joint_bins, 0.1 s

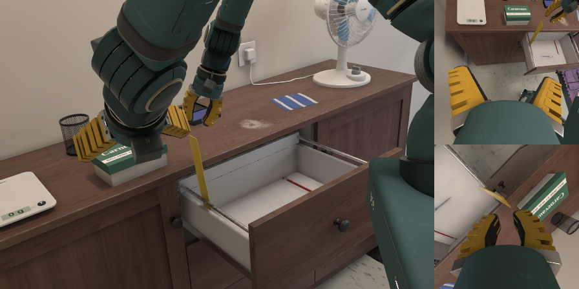R joints 6 35 -37 105 47 27 -1, 530 -442 351, 36 8 -93, 89 26 37, 25. L joints -11 22 0 123 65 20 68, 519 9 499, 36 -65 -67, -86 -51 3, 87. Torso joints 94. Camera 308 532 734, 17 -89 -42, -99 -15 -8

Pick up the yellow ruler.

119 134 119 122 115 138 136 66 128 128 128 128 128 128 128 254 128
